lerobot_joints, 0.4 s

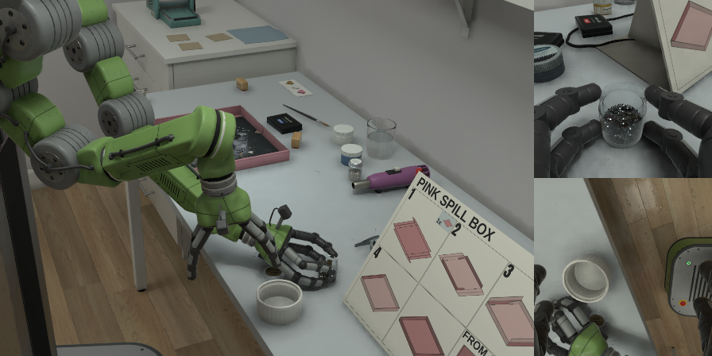R joints 27 -38 74 80 130 140 -79, 397 -343 915, 14 0 -99, -99 0 -14, 126, tips 18 -74 147, 18 74 146, -18 74 147, -18 -74 147. L joints -46 15 6 49 89 28 -4, 590 -186 783, 88 -33 -34, -35 -94 0, 36, tips 18 26 147, 18 -27 147, -18 -27 147, -18 27 147. Torso joints 725. Base. Camera 363 -1396 1651, 8 88 -48, 100 -8 1
{"right_j1.pos": 27.4, "right_j2.pos": -37.8, "right_j3.pos": 74.3, "right_j4.pos": 79.5, "right_j5.pos": 130.3, "right_j6.pos": 139.8, "right_j7.pos": -79.4, "right_grip.pos": 100, "right_thumb_x.pos": 18.3, "right_thumb_y.pos": -74.2, "right_thumb_z.pos": 146.9, "right_index_x.pos": 18.4, "right_index_y.pos": 73.6, "right_index_z.pos": 146.4, "right_middle_x.pos": -18.4, "right_middle_y.pos": 74.2, "right_middle_z.pos": 146.8, "right_ring_x.pos": -18.4, "right_ring_y.pos": -74.4, "right_ring_z.pos": 146.6, "left_j1.pos": -46.1, "left_j2.pos": 15.4, "left_j3.pos": 6.4, "left_j4.pos": 48.7, "left_j5.pos": 88.5, "left_j6.pos": 27.9, "left_j7.pos": -4.1, "left_grip.pos": 29, "left_thumb_x.pos": 18.3, "left_thumb_y.pos": 25.5, "left_thumb_z.pos": 146.8, "left_index_x.pos": 18.4, "left_index_y.pos": -26.6, "left_index_z.pos": 146.8, "left_middle_x.pos": -18.4, "left_middle_y.pos": -26.9, "left_middle_z.pos": 146.9, "left_ring_x.pos": -18.4, "left_ring_y.pos": 26.7, "left_ring_z.pos": 146.9, "t1.pos": 724.6, "forward.pos": 0.0, "left.pos": 0.0, "turn_left.pos": 0.0}

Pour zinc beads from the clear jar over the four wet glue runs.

{"right_j1.pos": 27.4, "right_j2.pos": -37.8, "right_j3.pos": 74.3, "right_j4.pos": 79.5, "right_j5.pos": 130.3, "right_j6.pos": 139.8, "right_j7.pos": -79.4, "right_grip.pos": 100, "right_thumb_x.pos": 18.4, "right_thumb_y.pos": -73.6, "right_thumb_z.pos": 146.1, "right_index_x.pos": 18.4, "right_index_y.pos": 73.6, "right_index_z.pos": 146.4, "right_middle_x.pos": -18.4, "right_middle_y.pos": 73.7, "right_middle_z.pos": 146.1, "right_ring_x.pos": -18.4, "right_ring_y.pos": -74.0, "right_ring_z.pos": 145.9, "left_j1.pos": -46.1, "left_j2.pos": 15.4, "left_j3.pos": 6.4, "left_j4.pos": 48.7, "left_j5.pos": 88.6, "left_j6.pos": 27.9, "left_j7.pos": -4.1, "left_grip.pos": 14, "left_thumb_x.pos": 18.3, "left_thumb_y.pos": 12.9, "left_thumb_z.pos": 143.2, "left_index_x.pos": 18.4, "left_index_y.pos": -8.2, "left_index_z.pos": 141.2, "left_middle_x.pos": -18.4, "left_middle_y.pos": -7.6, "left_middle_z.pos": 141.2, "left_ring_x.pos": -18.4, "left_ring_y.pos": 8.1, "left_ring_z.pos": 141.2, "t1.pos": 724.6, "forward.pos": 0.0, "left.pos": 0.0, "turn_left.pos": 0.0}
